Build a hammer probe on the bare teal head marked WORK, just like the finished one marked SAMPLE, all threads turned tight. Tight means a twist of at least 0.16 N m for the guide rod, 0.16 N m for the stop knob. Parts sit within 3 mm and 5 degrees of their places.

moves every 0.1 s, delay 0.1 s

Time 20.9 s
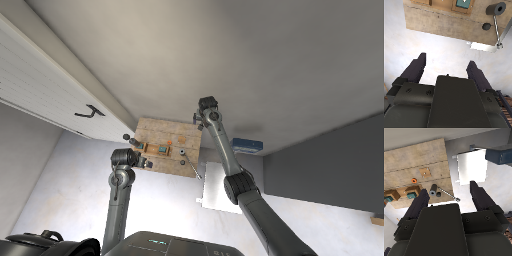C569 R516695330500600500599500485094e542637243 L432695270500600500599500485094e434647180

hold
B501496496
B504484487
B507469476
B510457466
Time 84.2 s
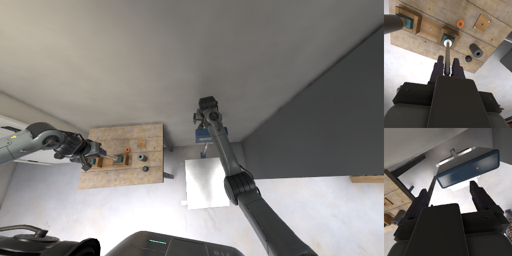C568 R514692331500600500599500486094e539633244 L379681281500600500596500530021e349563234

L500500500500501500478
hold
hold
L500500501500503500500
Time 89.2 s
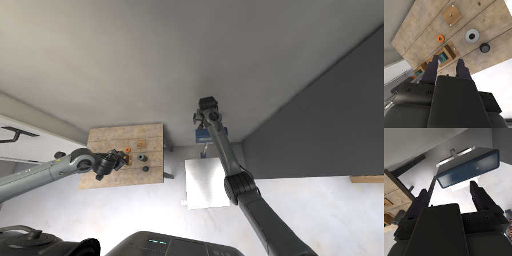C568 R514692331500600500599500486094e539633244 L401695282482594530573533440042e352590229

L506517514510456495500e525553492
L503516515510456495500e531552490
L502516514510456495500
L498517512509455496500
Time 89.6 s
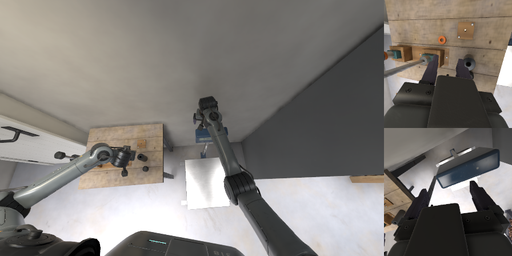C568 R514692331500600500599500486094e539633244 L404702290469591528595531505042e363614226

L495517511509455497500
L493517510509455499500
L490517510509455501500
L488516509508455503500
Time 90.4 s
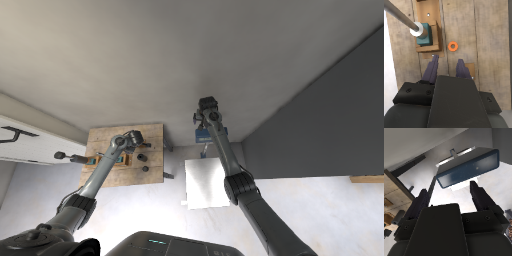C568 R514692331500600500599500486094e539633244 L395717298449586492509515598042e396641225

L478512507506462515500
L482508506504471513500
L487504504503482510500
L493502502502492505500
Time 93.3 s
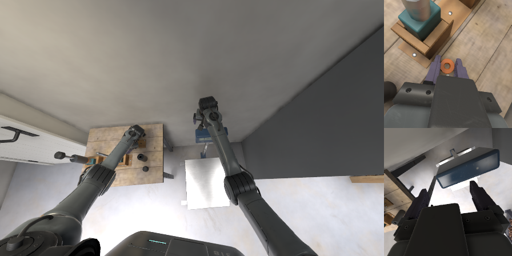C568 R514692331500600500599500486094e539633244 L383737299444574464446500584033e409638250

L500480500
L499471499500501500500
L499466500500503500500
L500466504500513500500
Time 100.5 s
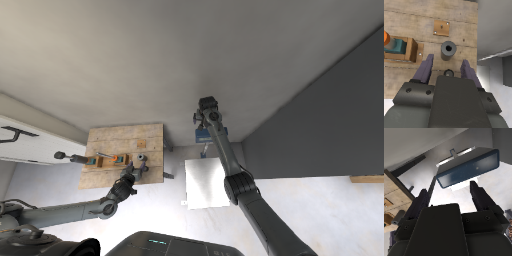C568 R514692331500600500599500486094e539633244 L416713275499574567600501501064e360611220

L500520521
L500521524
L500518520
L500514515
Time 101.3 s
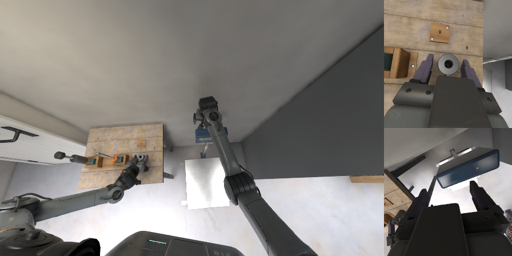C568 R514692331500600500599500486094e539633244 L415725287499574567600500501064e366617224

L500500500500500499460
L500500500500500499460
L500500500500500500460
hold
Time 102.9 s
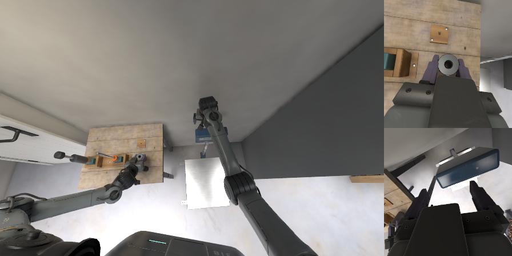C568 R514692331500600500599500486094e539633244 L416719287499575566600500501041e364615224

L495446503501502500500
L490441504501504500500
L485438507501505500500
L482438508501507500500
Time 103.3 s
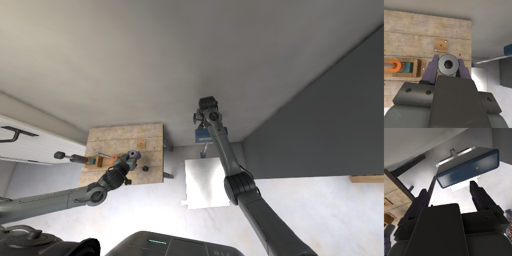C568 R514692331500600500599500486094e539633244 L412696288502575566600500497041e354598225

L480439508501508500500
L478440508501508500500
L475441506501507500500e501415499
L472442503500506500500e511414495
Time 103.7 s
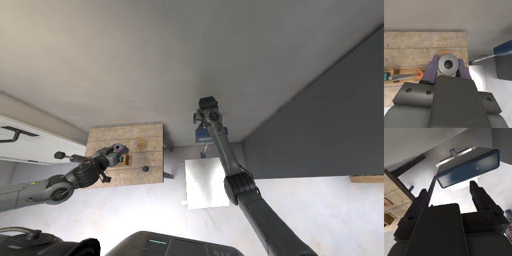C568 R514692331500600500599500486094e539633244 L404670290510575566599500485041e348564229

L466446497500504500500e519420491
L462453492501502500500e524430489
L462468489e521452490
L465484487e514474493
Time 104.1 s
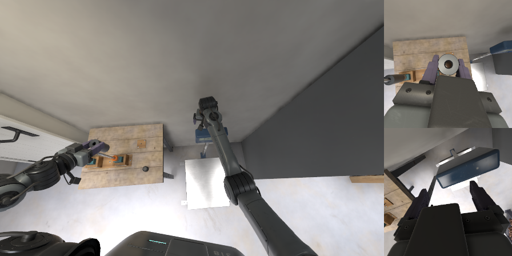C568 R514692331500600500599500486094e539633244 L389649288513575565598500480041e355530225

L475500489e503496498
L485510493
L493509497
hold
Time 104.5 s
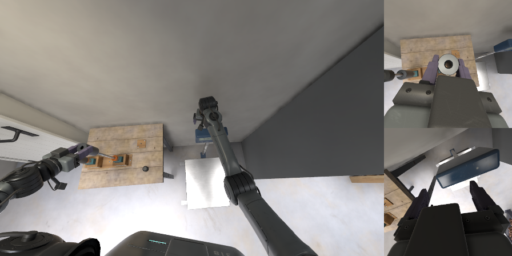C568 R514692331500600500599500486094e539633244 L380650284513574566598500480041e357525224

hold
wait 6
L499499500
L500501500
L500503500
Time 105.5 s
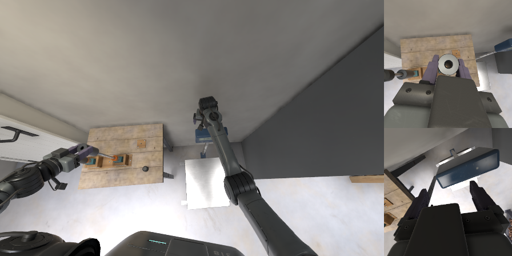C568 R514692331500600500599500486094e539633244 L379651284513574566598500481041e357526224

L500503499
L499503499
L499504500
L500504500
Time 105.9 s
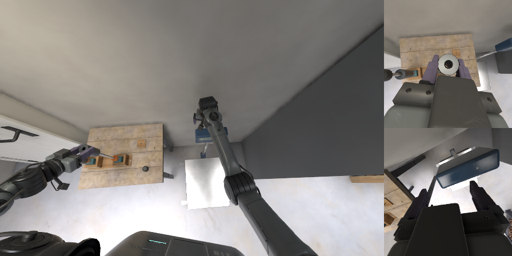C568 R514692331500600500599500486094e539633244 L379653284513574566598500480041e355528224

L500503500
L499503500
L499503500
L499503500
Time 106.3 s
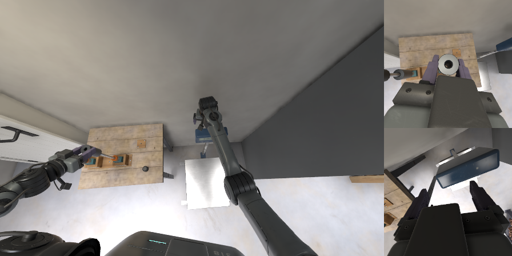C568 R514692331500600500599500486094e539633244 L379656284513574566598500480041e354531225

L500503500
L500501500
hold
L499498500
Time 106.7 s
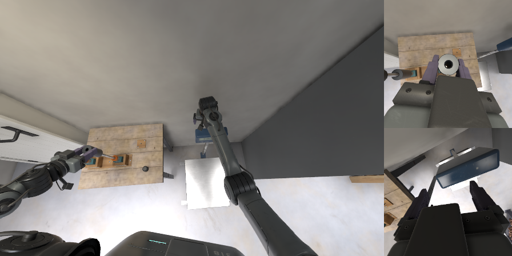C568 R514692331500600500599500486094e539633244 L380658284513574565598500481041e353533225

hold
L499499500
L499510500
L499524500
L500538500
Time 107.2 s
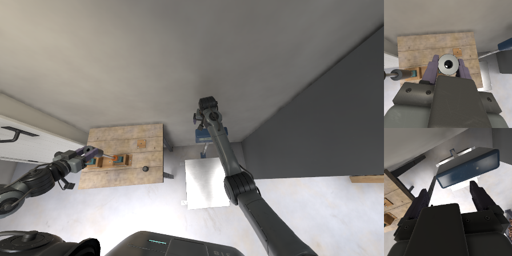C568 R514692331500600500599500486094e539633244 L379662284513574565598500480041e353536225

L500547500501499500500
L500549499
L500547499
L499537500
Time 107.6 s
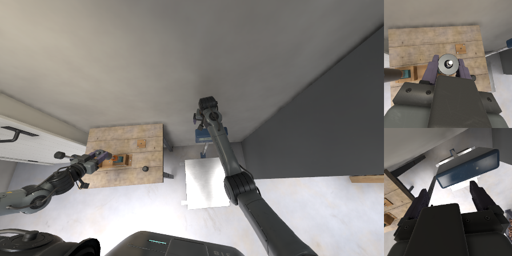C568 R514692331500600500599500486094e539633244 L379683284513574566598500481041e348558227

L499526500
L499515500
L499510501499500500517
L499505501
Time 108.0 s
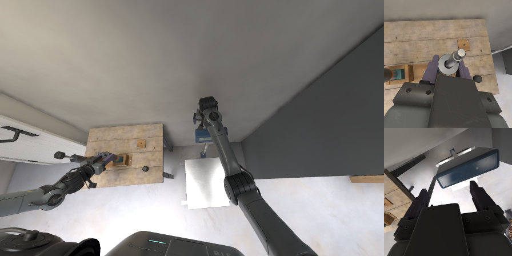C568 R514692331500600500599500486094e539633244 L379695284513574566598500481041e348571227

hold
hold
hold
hold
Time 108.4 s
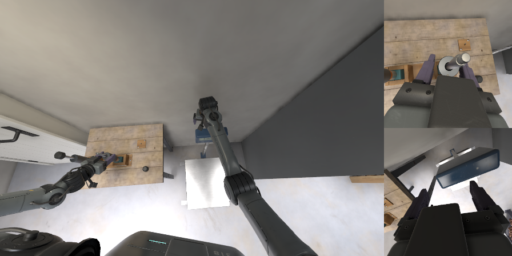C568 R514692331500600500599500486094e539633244 L379695284513574566598500481058e348572227

hold
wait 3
L501500499
hold
hold
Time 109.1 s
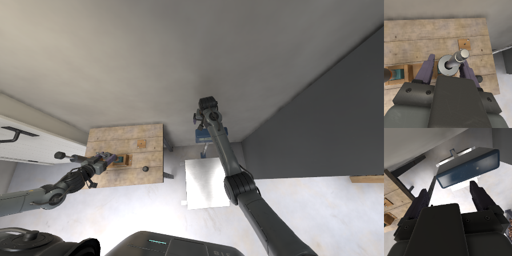C568 R514692331500600500599500486094e539633244 L380695284513574566598500481058e348572227

hold
L497499488501500500506
L496498476499500500500
L498501469493501501500
L504505470487501501500
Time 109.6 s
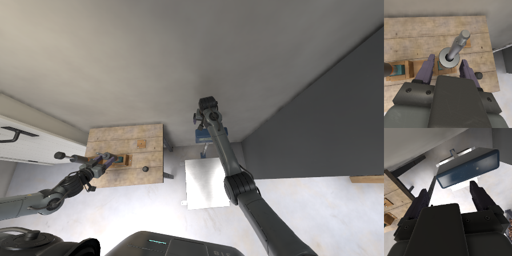C568 R514692331500600500599500486094e539633244 L379695278513575565598500481058e348571226

L515514474482501501492
L527522479479502501500
L538528487479501502500
L543531496481500504500
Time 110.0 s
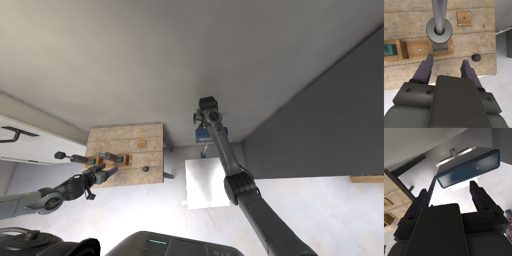C568 R514692331500600500599500486094e539633244 L385701267513589544598496479062e348569227

L546532501482500505500
L546532504483500505500
L546531506484500505500
L544529506485500506500
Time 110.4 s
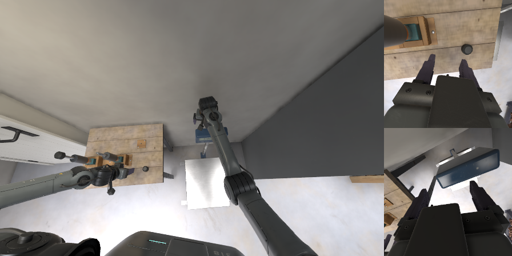C568 R514692331500600500599500486094e539633244 L404715266507598519598497480056e352589231

L534522505488500505500
L523514503492500503500
L510507501496500502500
hold
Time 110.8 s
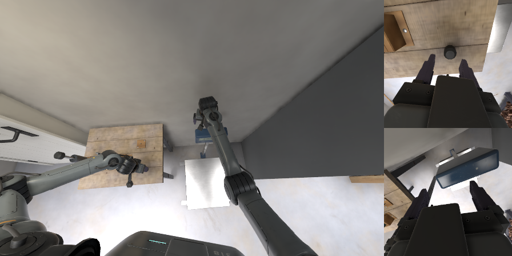C568 R514692331500600500599500486094e539633244 L419725268501600501598500481056e364609239

hold
L500500501
L501502501
L501512500
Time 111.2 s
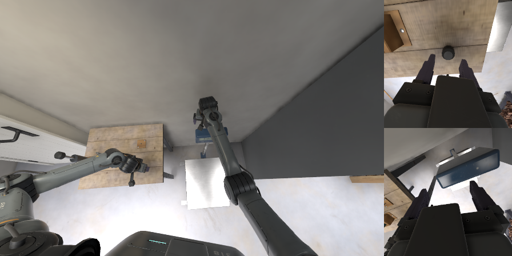C568 R514692331500600500599500486094e539633244 L420725268500600500598500481056e365610240

L500523499
L500526499
L500522500e509510503
L500517500
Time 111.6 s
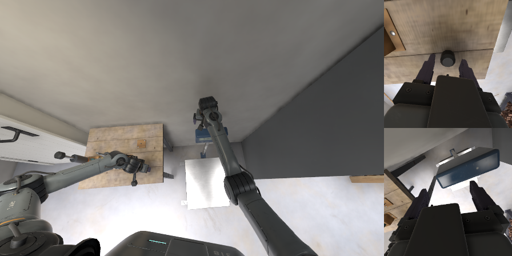C568 R514692331500600500599500486094e539633244 L420735268500600500598500481056e368615240

L500512501
L500507499
L500502500
hold
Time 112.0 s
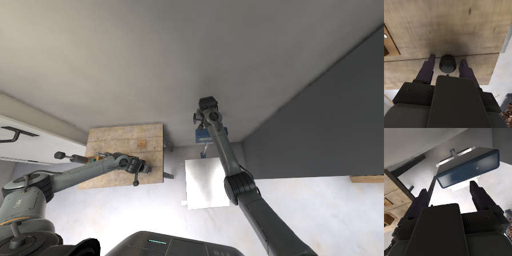C568 R514692331500600500599500486094e539633244 L420739268500600500598500481056e371617240

L500499501500500500460
L500500500500500500460
L500500500500500500460
hold
L500500500500500500460
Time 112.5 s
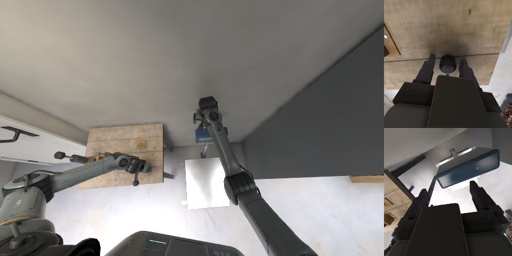C568 R514692331500600500599500486094e539633244 L420739268500600500598500481051e371617240

L500500500500500500463
hold
hold
L500490500
L500479500
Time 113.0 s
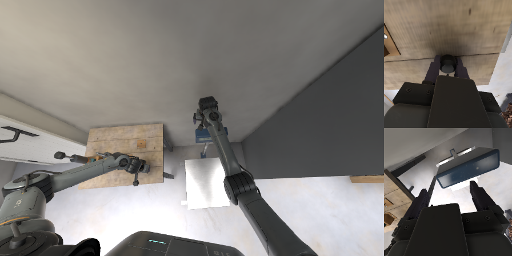C568 R514692331500600500599500486094e539633244 L420739268500600500598500481035e371617240

L499468501
L499458501499499500500
L495448502499496500500
L490441503500492500500
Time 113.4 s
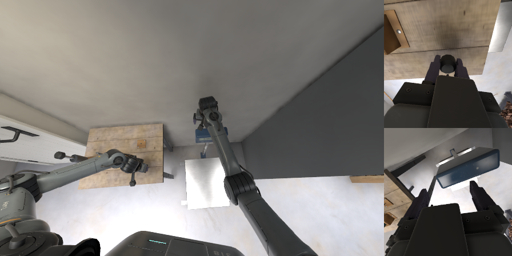C568 R514692331500600500599500486094e539633244 L420725268500600500598500481035e365610240

L485439505500487500500
L482440507499483500500
L479440508499480500500
L476441509499478500500
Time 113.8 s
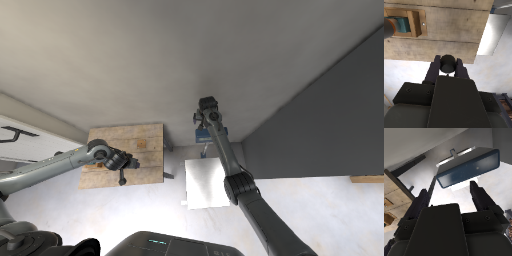C568 R514692331500600500599500486094e539633244 L414699270500600500600500499035e356594239

L472443509499477500500
L469445511500476500500
L464450512500475500500
L458458514499475500500
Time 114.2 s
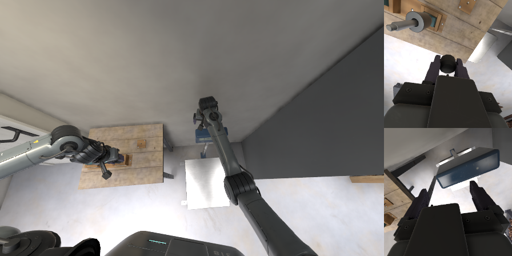C568 R514692331500600500599500486094e539633244 L402674274500600501594500533035e350573234

L456473515499477500500
L458490514500481500500e499481487
L469506509501487500500
L482514505501493500500
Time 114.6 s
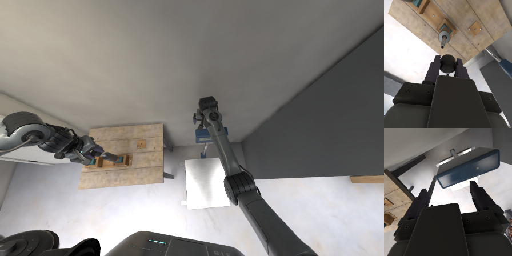C568 R514692331500600500599500486094e539633244 L384661280500600499577500563035e348557227

L492511502500497500500
hold
hold
hold
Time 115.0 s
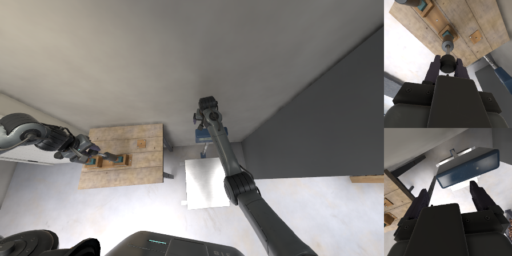C568 R514692331500600500599500486094e539633244 L379665282500600500573500568035e348557227

L500501500
L500503499
L500505499
L500506499
L501506500
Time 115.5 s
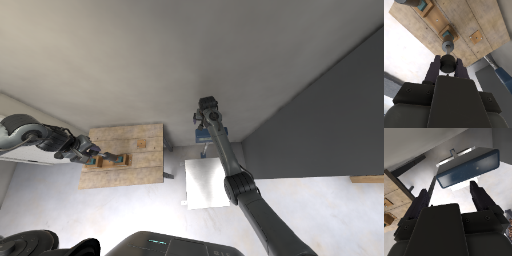C568 R514692331500600500599500486094e539633244 L379666282500600500573500568035e348558227

L501505500
L500500499
hold
hold
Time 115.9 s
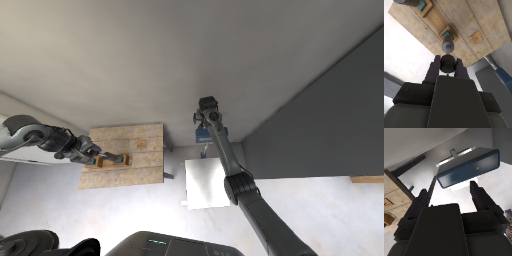C568 R514692331500600500599500486094e539633244 L379667281500600500573500568035e348558227

hold
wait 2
L501500500
L502499500
L502498500
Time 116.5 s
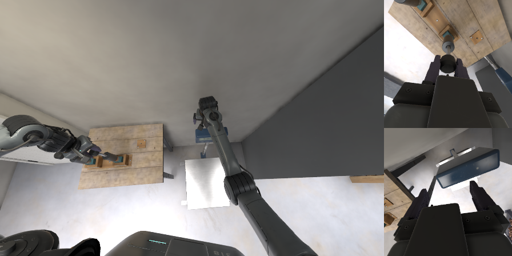C568 R514692331500600500599500486094e539633244 L379667281500600500573500568035e348558227

hold
L500501500
L500504500
L500505500
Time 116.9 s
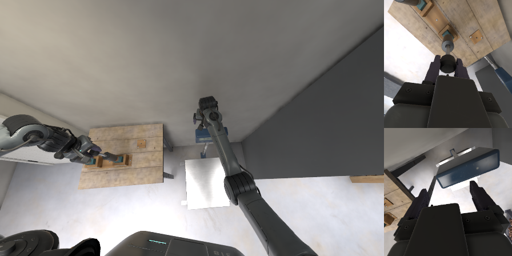C568 R514692331500600500599500486094e539633244 L379667281500600500573500568035e348558227

L500505500
L500505500
L500503500
hold
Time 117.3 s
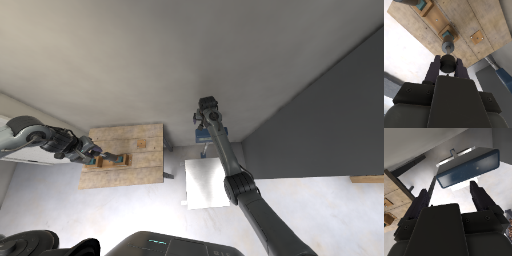C568 R514692331500600500599500486094e539633244 L379669281500600500573500568035e348559228

hold
L501502500500524500500
L501502500500549500500
L501502500500559500500
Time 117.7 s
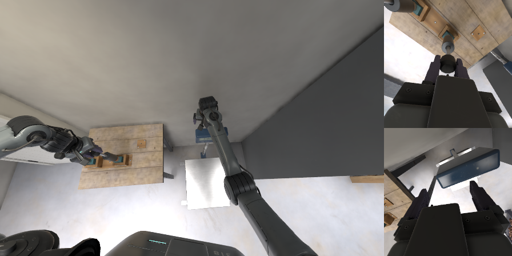C568 R514692331500600500599500486094e539633244 L379669281500600500588500548035e348560228

L501502500500560500500
L501502500500559500500
L501502500500559500500
L501502500500560500500
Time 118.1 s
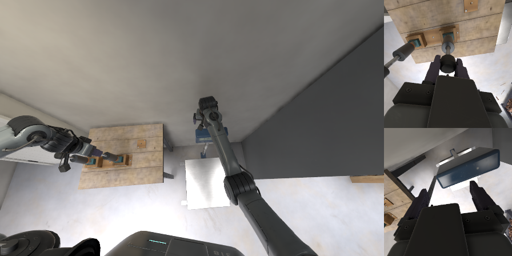C568 R514692331500600500599500486094e539633244 L379669281500600500592500462035e348559228

L501502500500560500500
L501502500500559500500
L501502500500559500500
L501502499500559500500
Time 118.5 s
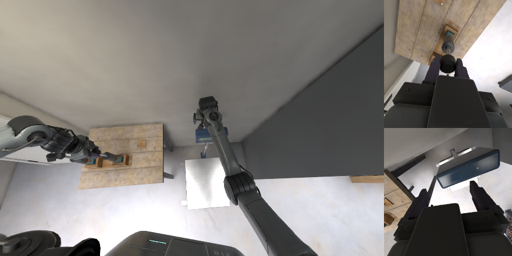C568 R514692331500600500599500486094e539633244 L379669282499600500527500404035e348559229

L501502499500559500500
L501502500500560500500
L501502500500560500500
L501502499500560500500
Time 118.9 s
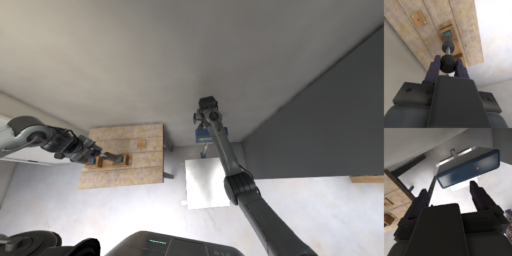C568 R514692331500600500599500486094e539633244 L379669282500600500442500419035e348558229

L501502499500559500500
L501502500500559500500
L501502500500560500500
L501502500500560500500
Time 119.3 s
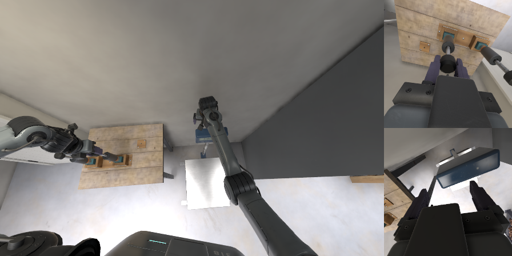C568 R514692331500600500599500486094e539633244 L379669281500600500400500495035e348558229

L501502499500559500500
L500502499500559500500
L500502500500559500500e500505500
L501502500500559500500
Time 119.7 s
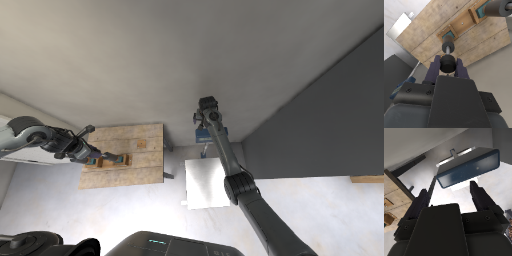C568 R514692331500600500599500486094e539633244 L379669281500600500434500575035e349557229

L501502500500560500500
L500502500500560500500
L500503500500555500510
L501503499500535500500
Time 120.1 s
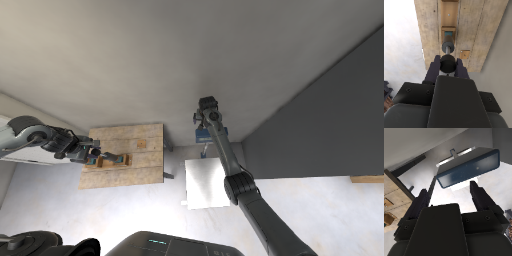C568 R514692331500600500599500486094e539633244 L379669281500600500517500599035e348558229

L501502499500514500500
L501502500500503500500
L501502500500495500500
L500502500500474500500
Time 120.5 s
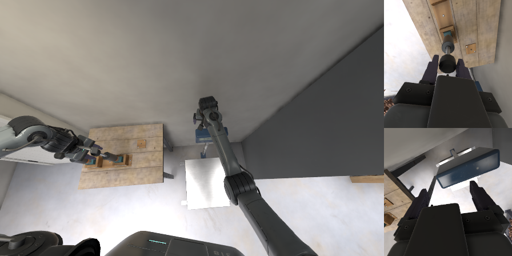C568 R514692331500600500599500486094e539633244 L380670281500600500536500593045e348558229

L499500500501453500500
L500500500501443500500
L500500500500441500500
L500500500500442500500
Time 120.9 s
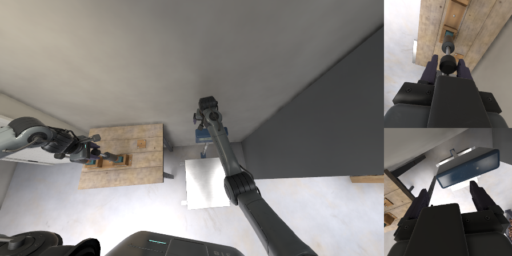C568 R514692331500600500599500486094e539633244 L379670281500600500467500594045e348558229

L500500500500442500500
L500500500500441500500
L500500500500441500500
L500500500500442500500
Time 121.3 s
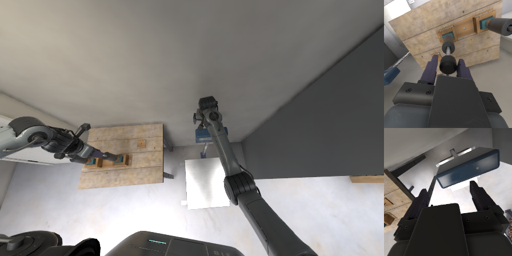C568 R514692331500600500599500486094e539633244 L379670281500600500406500533045e348558229

L500500500500441500500
L500500500500441500500
L500500500500441500500
L500500500500441500500
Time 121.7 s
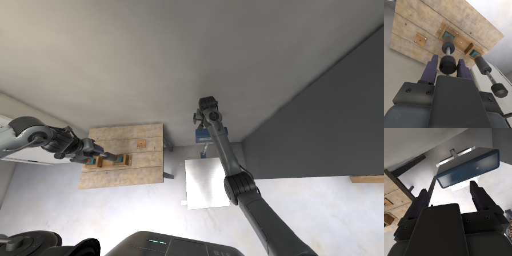C568 R514692331500600500599500486094e539633244 L379670281500600500415500447045e348559229

L500500500500442500500
L500500500500442500500
L500500500500441500500
L500500500500441500500
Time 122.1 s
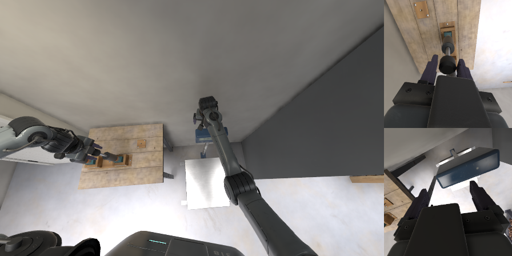C568 R514692331500600500599500486094e539633244 L379670281500600500489500401045e348559229

L500500500500441500500
L500500500500442500500
L500500500500442500500
L500500500500442500500
